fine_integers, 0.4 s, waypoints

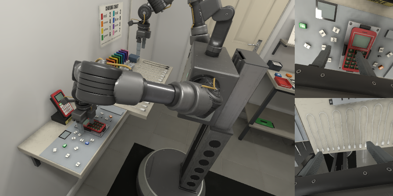R 422 -178 276, 0 0 -100, 0 -100 0, 110. L 530 301 41, 0 -1 -100, -12 -99 1, 64. Base. Camera 207 790 645, 10 -80 -59, -96 -23 14
42243,-17813,27610,31414,-11,-12,11000,53021,30121,4098,31283,-1905,-68,6366,0,0,0

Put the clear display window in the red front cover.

42119,-17823,27651,31418,-10,10,11000,55907,31761,4852,29625,-10375,-25,5128,9,-1,7
